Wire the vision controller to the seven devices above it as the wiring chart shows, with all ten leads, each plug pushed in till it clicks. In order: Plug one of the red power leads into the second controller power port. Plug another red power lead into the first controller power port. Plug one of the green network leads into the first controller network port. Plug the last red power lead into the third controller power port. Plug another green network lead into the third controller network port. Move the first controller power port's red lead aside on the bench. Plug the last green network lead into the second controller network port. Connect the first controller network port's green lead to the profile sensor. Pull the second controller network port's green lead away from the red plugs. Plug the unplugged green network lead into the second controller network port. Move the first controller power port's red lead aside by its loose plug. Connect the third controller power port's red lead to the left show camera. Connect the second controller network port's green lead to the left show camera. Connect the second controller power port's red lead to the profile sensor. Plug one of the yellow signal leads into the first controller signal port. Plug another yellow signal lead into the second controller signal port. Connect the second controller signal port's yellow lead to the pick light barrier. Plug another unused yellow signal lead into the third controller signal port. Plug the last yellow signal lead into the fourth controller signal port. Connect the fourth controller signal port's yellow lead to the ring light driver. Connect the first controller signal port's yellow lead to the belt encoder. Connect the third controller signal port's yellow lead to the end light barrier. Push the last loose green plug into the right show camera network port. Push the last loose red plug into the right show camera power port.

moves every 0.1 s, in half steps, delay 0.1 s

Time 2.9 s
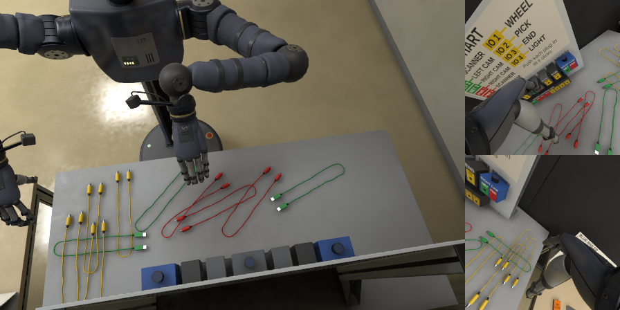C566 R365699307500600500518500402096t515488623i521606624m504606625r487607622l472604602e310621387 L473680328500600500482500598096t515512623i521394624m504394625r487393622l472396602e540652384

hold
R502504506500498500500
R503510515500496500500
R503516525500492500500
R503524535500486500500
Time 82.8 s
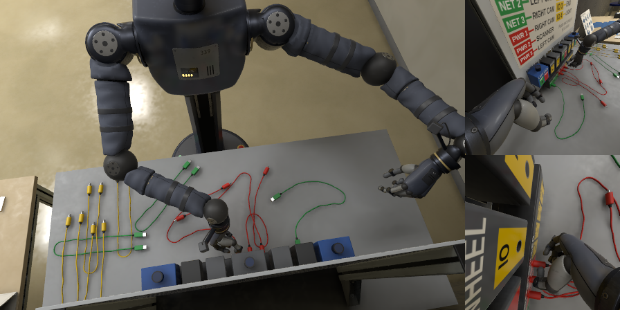C566 R502759280566560455435576506016t517525606i517569608m506543575r490540566l479539559e417702334 L613704321459588524550500587016t515475624i515432625m507457574r490460566l478461560e609672397

R476462542
R485500543
R490524534
hold
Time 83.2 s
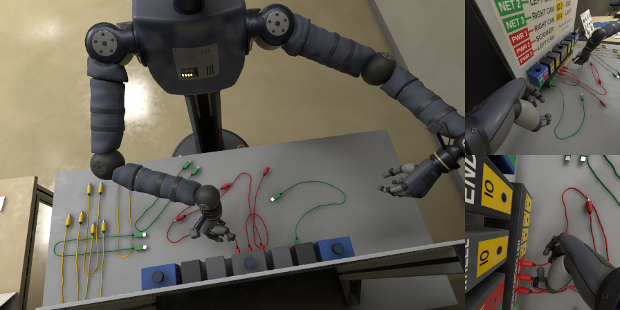C566 R498756288566560455435576506016t517525606i517569608m506543575r490540566l479539559e411703335 L613704321459588524550500587016t515475624i515432625m507457574r490460566l478461560e609672397

R498504501
hold
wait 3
Rt500498503i499503505
Rt501490513i498513514
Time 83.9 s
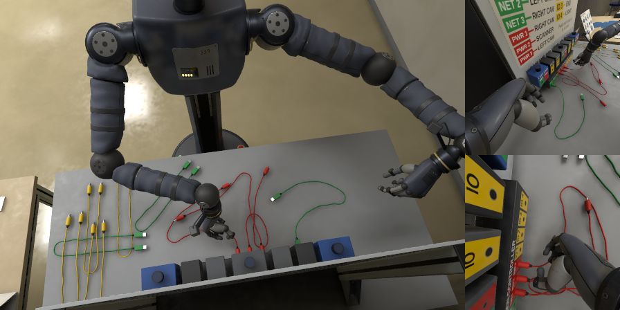C566 R498758289566560455435576506016t517525606i517569608m506543575r490540566l479539559e410704336 L613704321459588524550500587016t515475624i515432625m507457574r490460566l478461560e609672397

Rt501476517i498527516
Rt500468512i499529509
Rt499474504i501518502
Rt498486499i501509499
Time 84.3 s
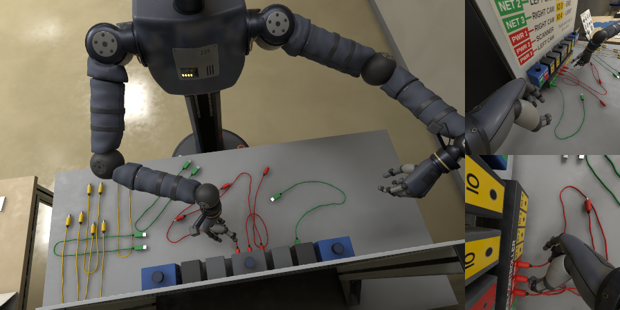C566 R498758289566560455435576506053t518502624i514596625m506543575r490540566l479539559e410704336 L613704321459588524550500587016t515475624i515432625m507457574r490460566l478461560e609672397

Rt498495499
hold
hold
R484492509500498503500t500510501i500496501
R469484515500494503500t500512502i500489502
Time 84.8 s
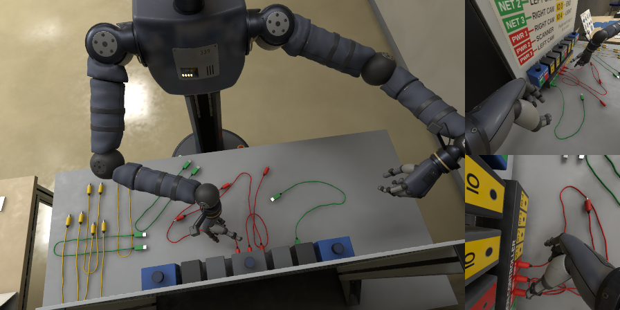C566 R498757289566560455435576506071t515488623i515605624m506543575r490540566l479539559e409704336 L613704321459588524550500587016t515475624i515432625m507457574r490460566l478461560e609672397

R456476517499482506500t500513501i500488501
R449472518498472511500t500512500i500487500
R446474517496468515500t500510500i500489500
R449480515496466515500t500511500i500488500
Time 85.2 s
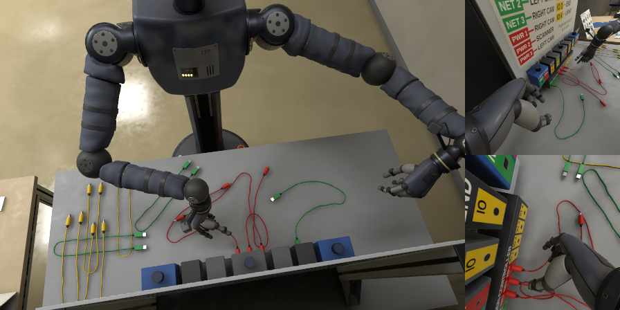C566 R489753293568563463431572497049t516503625i515591625m506543575r490540566l479539559e400700336 L613704321459588524550500587016t515475624i515432625m507457574r490460566l478461560e609672397

R448482511496466515500t500512500i500488500
R446484507496466515500t500510500i500488500
R444486501493466515500t500509500i500488500
R441492501493468515500t500509500i500495500
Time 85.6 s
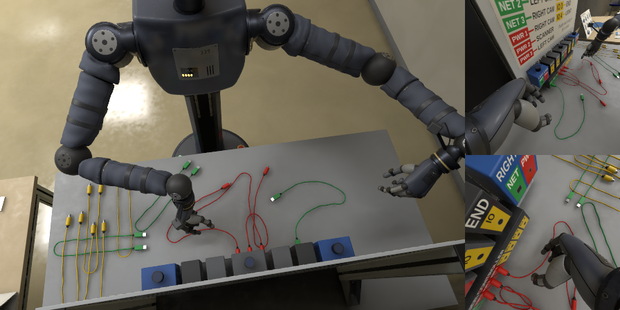C566 R477749296568570478427564476027t515517625i515576626m506543575r490540566l479539559e388693336 L613704321459588524550500587016t515475624i515432625m507457574r490460566l478461560e609672397

R440494499491468514500t500501500i500498500
R440494496489466513500t500510498i501486497m500500498r500500499
R439494495488466511500t500503500i500497500m500501500r499500500
R438496493485468511500t501514497i501488497m500500499r500500499l500500499
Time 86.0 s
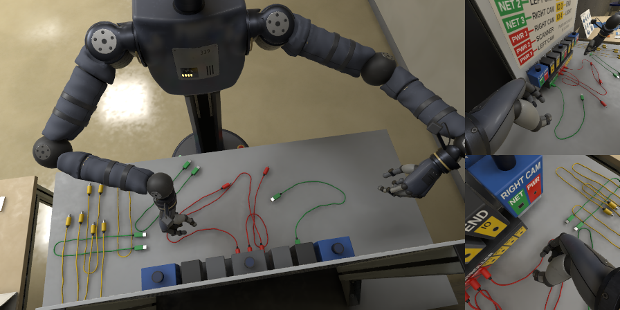C566 R462747296564577491431552450012t515526624i516563624m506543573r490540566l479539559e373685341 L613704321459588524550500587016t515475624i515432625m507457574r490460566l478461560e609672397

R436500494484468509500t500499500i499505501m500500501r500500501l500500501
R436500494483468507500
R435500493482470506500
R436502494481470504500
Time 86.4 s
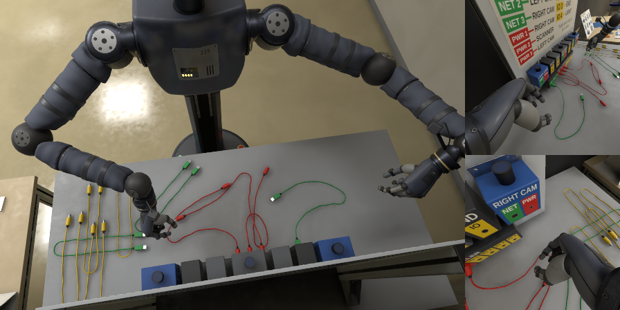C566 R450747295560580496441541431010t515529624i515565625m506543574r490540566l479539560e364681346 L613704321459588524550500587016t515475624i515432625m507457574r490460566l478461560e609672397

R436502494478470501500
R435504493479470498500
R434508491480470497500
R435510493479470495500
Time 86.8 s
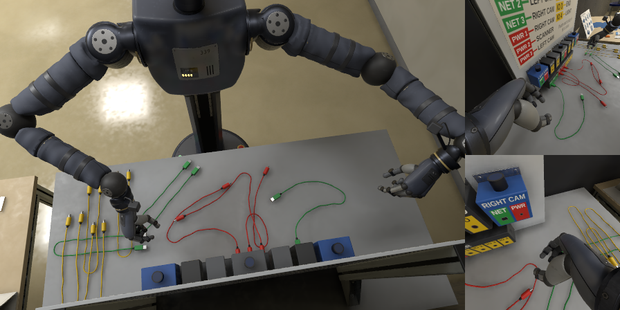C566 R434748293560580498461527412013t515527624i515567625m506543574r490540567l478539560e351674360 L613704321459588524550500587016t515475624i515432625m507457574r490460566l478461560e609672397

R437512492480470493500
R440514492480472490500
R447514492482474489500
R456516490485478489500
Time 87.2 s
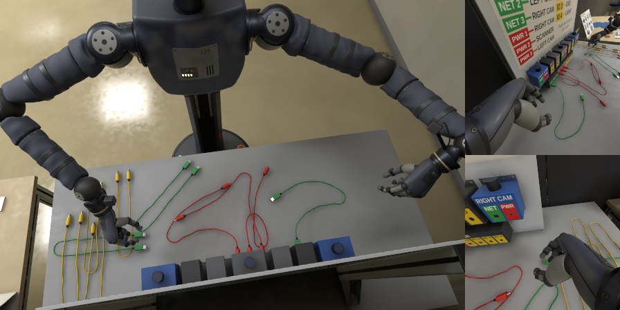C566 R422751292564577500481516403013t515527624i515567625m506543574r490540567l478539560e347671366 L613704321459588524550500587016t515475624i515432625m507457574r490460566l478461560e609672397

R456518487485480489500
R449526485485476486500e518476460
R448534483486474488500e526500454
R466548488493480490500
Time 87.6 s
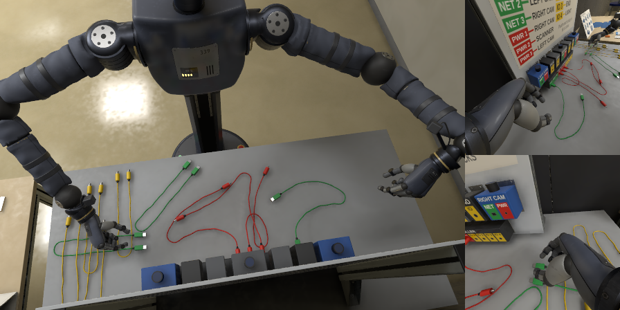C566 R410756289571570504502503400013t515527624i515567625m506543574r490540567l478539560e350666358 L613704321459588524550500587016t515475624i515432625m507457574r490460566l478461560e609672397

R487548485495490494500
R505540489
R514526495
R512512499
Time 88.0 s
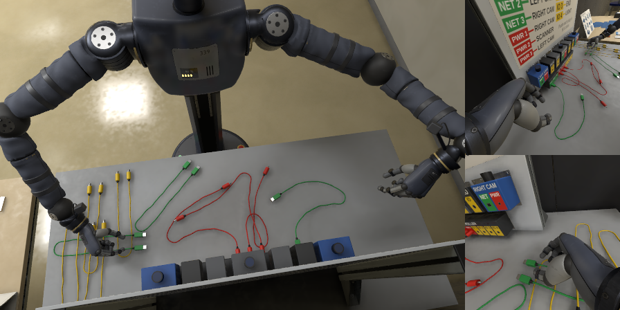C566 R408764286573568507509500400013t515527624i515567625m506543574r490540567l478539560e355672353 L613704321459588524550500587016t515475624i515432625m507457574r490460566l478461560e609672397

hold
hold
hold
hold
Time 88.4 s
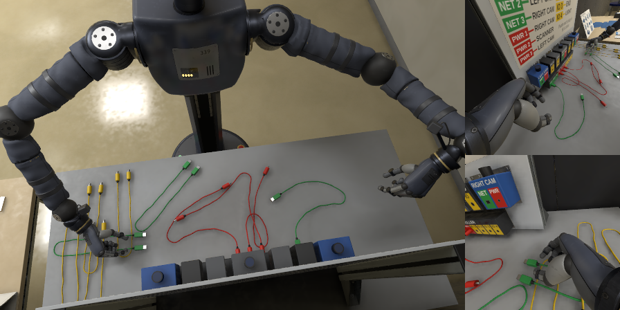C566 R409766286573568506509500400013t515527624i515567625m506543574r490540567l478539560e356673353 L613704321459588524550500587016t515475624i515432625m507457574r490460566l478461560e609672397

R520508493
R538518487
R536528488
R524534492501500502500
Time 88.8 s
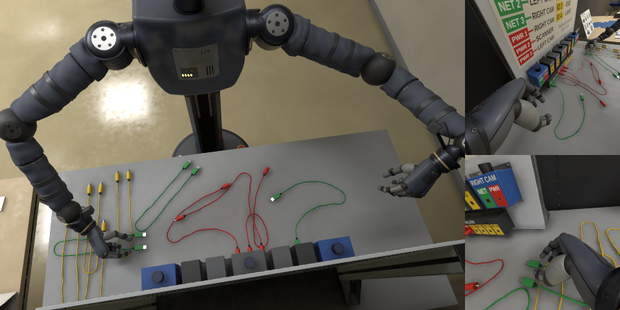C566 R414769284573568507509500400013t515527624i515567625m506543574r490540567l478539560e359677350 L613704321459588524550500587016t515475624i515432625m507457574r490460566l478461560e609672397

R512530496
R503524498
R498514501
hold
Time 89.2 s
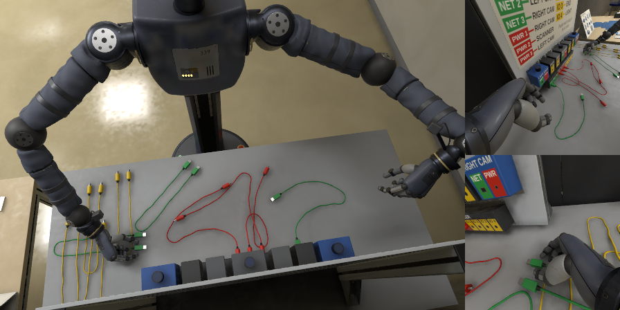C566 R416774283573568507509500400013t516527624i515566625m506543574r490540567l479539560e362680348 L613704321459588524550500587016t515475624i515432625m507457574r490460566l478461560e609672397

Rt499504500i500496500
hold
Ri500495500
Rt499503500i500495500
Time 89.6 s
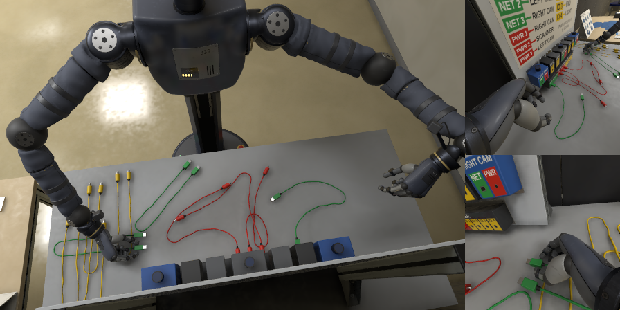C566 R416774283573569506509500400009t516529624i515564625m506543574r490540567l479539560e362680349 L613704321459588524550500587016t515475624i515432625m507457574r490460566l478461560e609672397

Rt499503500i500495500
Rt499503500i500495500
Rt499499500
Rt500506499i501492498m500500499r500500499l500500499
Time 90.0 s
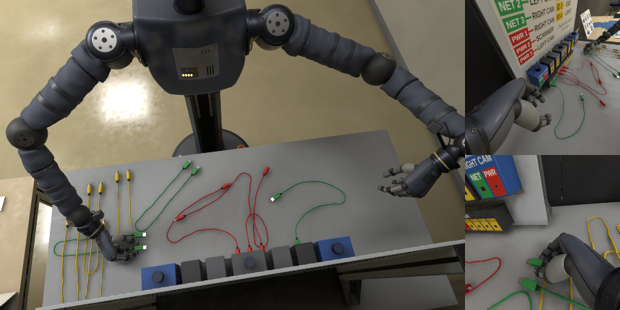C566 R416774283573568506509500400005t516531624i515560626m506543574r490540567l479539560e362680349 L613704321459588524550500587016t515475624i515432625m507457574r490460566l478461560e609672397

Rt500514496i502486495m500500497r500500497l500500497
Rt501519494i503482492
R501500502i503482493m500500497r500500497l501500497
R501492502m500500497r500500497
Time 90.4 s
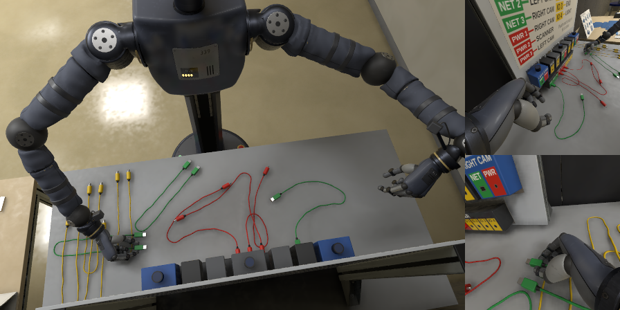C566 R416774283573568507509500400004t516531624i516557625m506544572r490540564l479540558e362680348 L613704321459588524550500587016t515475624i515432625m507457574r490460566l478461560e609672397

R500480500m500500497r500500497l500501498
R500470500t501513497i502488496m500500497r500500497l500500498
R500460503t500508498i501492497m500500497r500500497l500500498
R498450501m500500497l500501498
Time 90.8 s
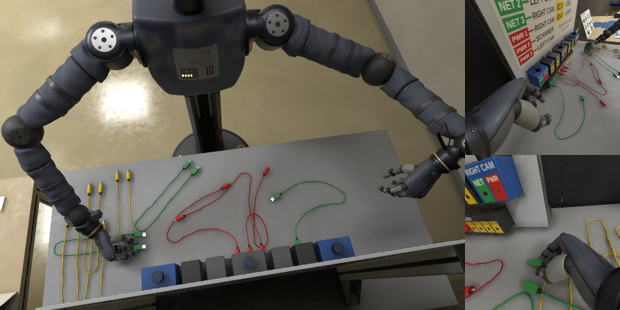C566 R416770284573568507509500400004t515532624i516558626m507544568r490540560l479540554e359676350 L613704321459588524550500587016t515475624i515432625m507457574r490460566l478461560e609672397

R500458500m500500497r500501498l500501498
R500480500t501510497i502491497m500500497l500501498
Rt501509498m500501498
Rr499501499
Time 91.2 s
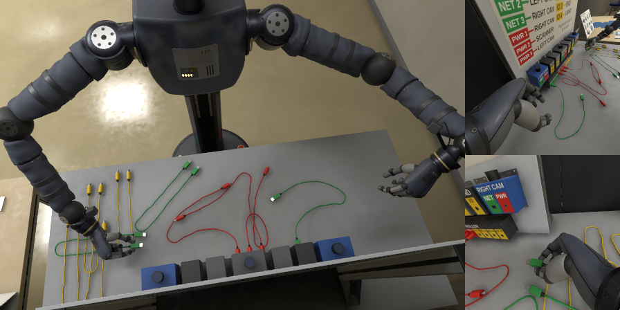C566 R416763284573568507509500400004t515532624i516558626m507544564r491541558l479541552e357672351 L613704321459588524550500587016t515475624i515432625m507457574r490460566l478461560e609672397

hold
hold
Ri501492497r500502499
R502498503
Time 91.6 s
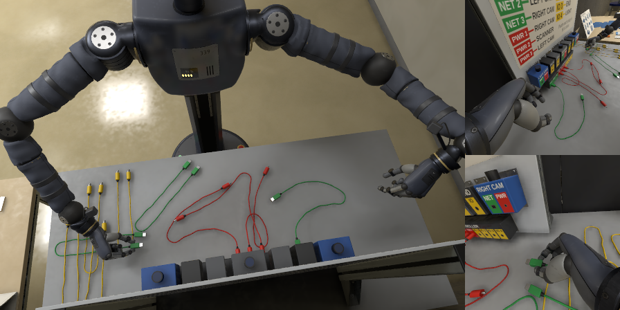C566 R416763284573568507509500400005t515531625i517558626m507545564r490541557l478541552e357672351 L613704321459588524550500587016t515475624i515432625m507457574r490460566l478461560e609672397

R511490512505508504500
R518482521513516508500
R523476528520520510500
R524474532523524511500t502510497i501490497
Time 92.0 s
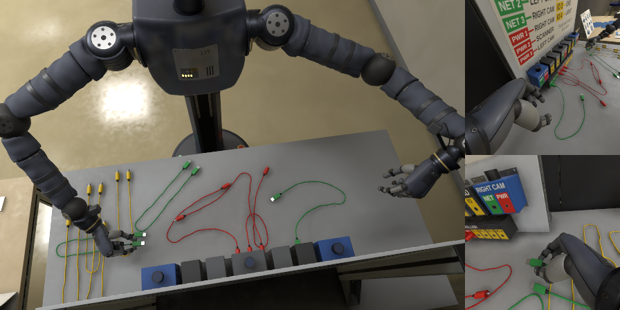C566 R418761286571570506503505400005t515532625i517558625m507545564r490543557l478541551e354670354 L613704321459588524550500587016t515475624i515432625m507457574r490460566l478461560e609672397

R526474533524524509500t502512496i501488496m500500499
R524476532526524508500t502514496i502486496r500500499
R524474529526526506500t502515495i503484494
R522476531525526504500t502516495i503483493
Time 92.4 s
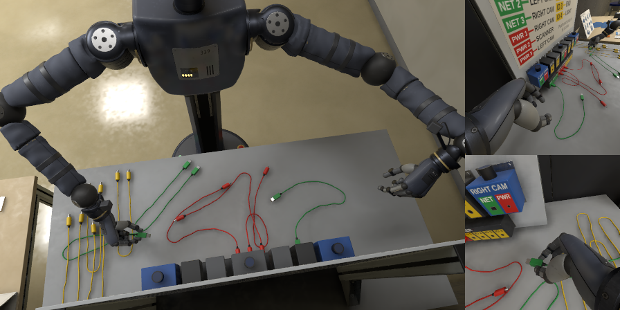C566 R424755294567574506481525405004t515532624i516558626m507545563r490543556l478541551e349671363 L613704321459588524550500587016t515475624i515432625m507457574r490460566l478461560e609672397

R526476533525524504500t502517495i502482493
R524476529521520502500t502517494
R513486518513510501500
hold
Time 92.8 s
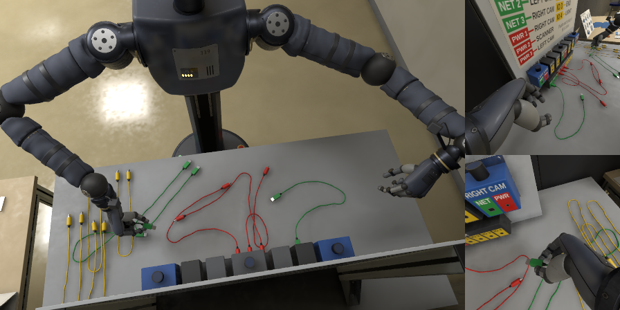C566 R429750300567574507465540415004t515533624i516558626m507545563r490543556l478541551e349670363 L613704321459588524550500587016t515475624i515432625m507457574r490460566l478461560e609672397

R501500502t502511497i502487496l500501499
Rt501507498i501491497
R500500500
Rl500500501 B500500502
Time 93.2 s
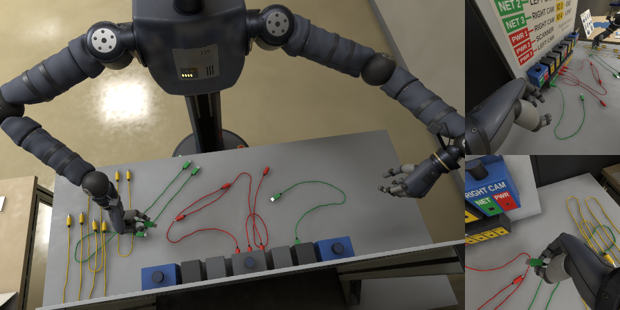C566 R429750301567574508465541416004t515532624i516558626m507545563r490543556l478542550e349670363 L613704321459588524550500587016t515475624i515432625m507457574r490460566l478461560e609672397

R500500500m500500501r500500501 B500500510
B500500522
L501500502 B500500535
R504498499 B500500546
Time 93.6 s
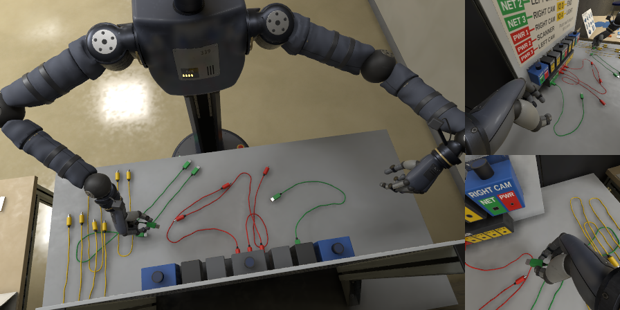C566 R433750299567574510468541415005t515532624i516558626m507545563r490543557l478542551e351670359 L616704325459588523547499588016t515475624i515432625m507457574r490460566l478461560e610672401

L505500504 B500500555
B500500563
R501500502 L502500503 B500500569
L500500503 B500500573
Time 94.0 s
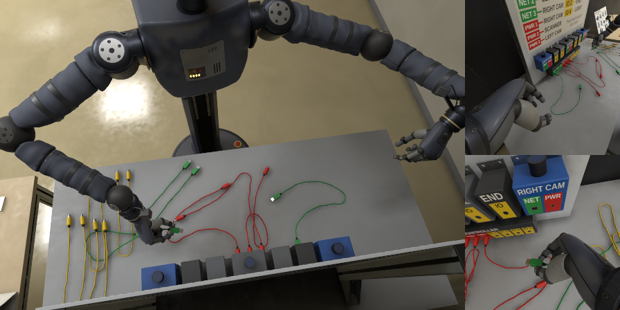C566 R455750294564574521482541410005t515532624i516558626m507545564r490543557l478542551e363670340 L631704350455588516532500595016t515475624i515432625m507457574r490460566l478461560e613672424

R501500502 B500500575
B500500575
B500500573
B500500569
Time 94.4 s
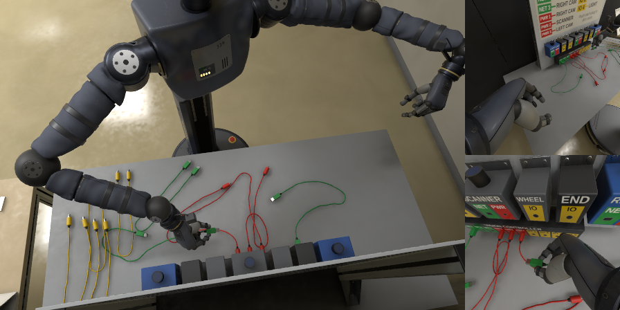C566 R486750294557574535503541409005t515532624i516558626m507545564r490543557l478542551e386670317 L644704388453588505510500600016t515475624i515432625m507457574r490460566l478461560e610672456

B500500563
B500500555
B500500546
R497500500 B500500535
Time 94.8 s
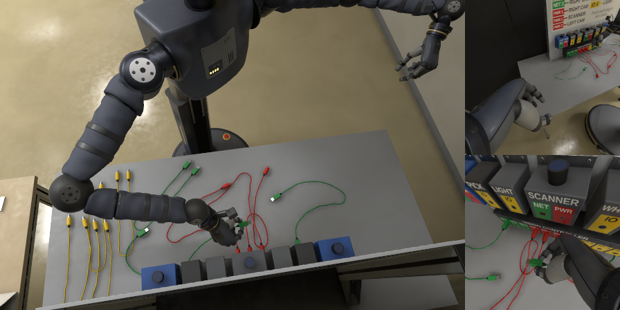C566 R514750299548574546522541411005t515532624i516558626m507545564r490543557l478542551e414670300 L649704425453588495489500599016t515475624i515432625m507457574r490460566l478461560e599672486

L499498496 B500500523
R496500498 B500500511
L498500494
R498500497
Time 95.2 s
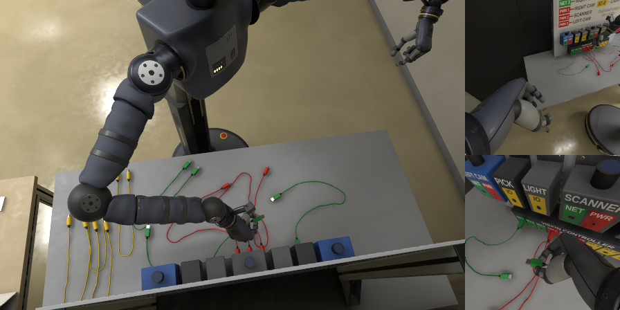C566 R521750302546574549528541413005t515532624i516558626m507545564r490543557l478542551e419670298 L648704436453588492482500598016t515475624i515432625m507457574r490460566l478461560e597672491

R499500498
hold
hold
R503502510505508504500
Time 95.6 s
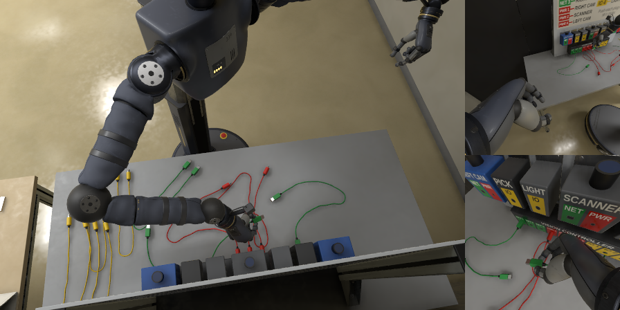C566 R521750302546574549528541413005t515532624i516558626m507545564r490543557l478542551e419670298 L648704435453588492483500598016t515475624i515432625m507457574r490460566l478461560e597672491

R504506519511516509500
R508508524515520514500
R508506529517524517500
R508506529516528518500
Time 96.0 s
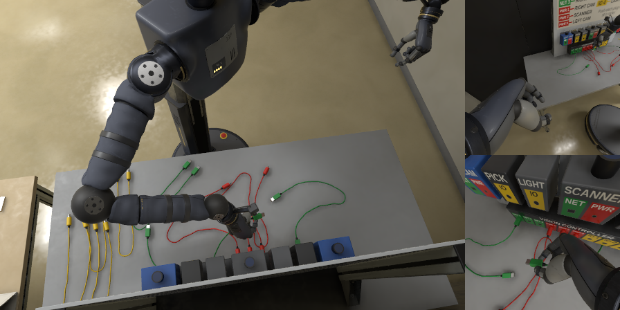C566 R522751306546573550513550415005t515532624i516558626m507545564r490543557l478542551e423672297 L648704435453588492483500598016t515475624i515432625m507457574r490460566l478461560e597672491

R508506529513530518500
R507508530511530519500
R506508528510528520500
R506506525507528520500
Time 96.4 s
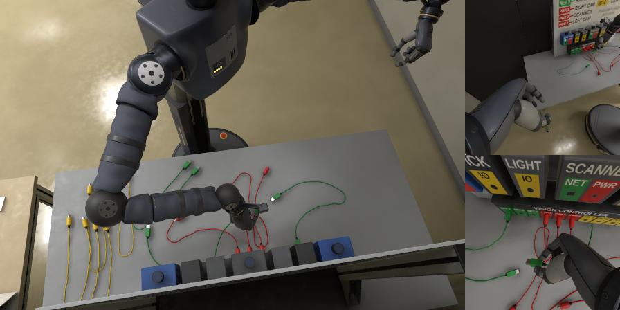C566 R523752311547574547490558419005t515532624i516558626m507545564r490543557l478542551e429675296 L648704435453588492483500599016t515475624i515432625m507457574r490460566l478461560e597672491

R507506522504530519500
R507506520503530520500
R507506517500530520500
R507506512497530520500
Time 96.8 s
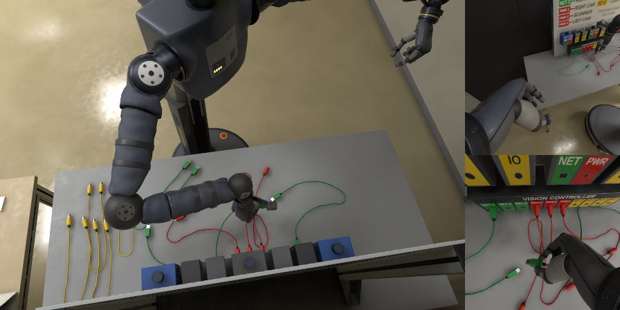C566 R525754316546580540463558427005t515532624i516558626m507545564r490543557l478542551e438678295 L648704435453588492483500598016t515475624i515432625m507457574r490460566l478461560e597672491

R507506510494532519500
R506506505491532519500e557510503
R507506502489530518500
R507506500485528516500
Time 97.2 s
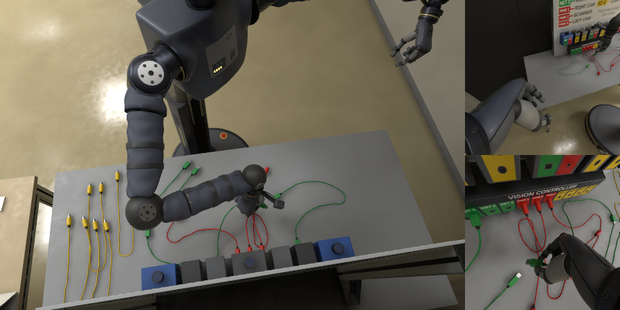C566 R526756318541588524436546438005t515532624i516558626m507545564r490543557l478542551e453682295 L648704435453588492483500598016t515475624i515432625m507457574r490460566l478461560e597672491

R508506497483528515500
R507504490482528513500
R508502487479528513500
R509502486477528512500
